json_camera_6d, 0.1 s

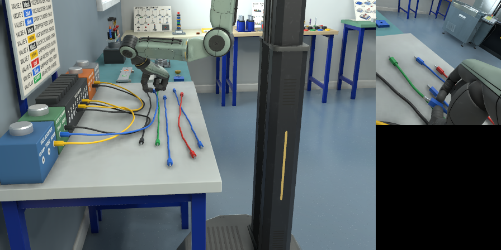R -142 -140 1722, -10 83 55, 89 -17 42, 2, tips 23 40 129, 24 68 131, 8 54 76, -14 52 68. Base. Camera 1357, -1 -94 -35
{"arm": {"position": [-0.142, -0.140, 1.722], "rotation": [-0.444, -0.535, 0.719, 0.890, -0.171, 0.423], "gripper": 0.002, "thumb": [0.023, 0.040, 0.129], "index": [0.024, 0.068, 0.131], "middle": [0.008, 0.054, 0.076], "ring": [-0.014, 0.052, 0.068]}, "base": [0.000, 0.000, 0.000]}

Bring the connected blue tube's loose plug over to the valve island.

{"arm": {"position": [-0.145, -0.151, 1.712], "rotation": [-0.467, -0.530, 0.708, 0.878, -0.179, 0.445], "gripper": 0.000, "thumb": [0.024, 0.052, 0.124], "index": [0.026, 0.057, 0.125], "middle": [0.008, 0.054, 0.076], "ring": [-0.014, 0.051, 0.069]}, "base": [0.000, 0.000, 0.000]}
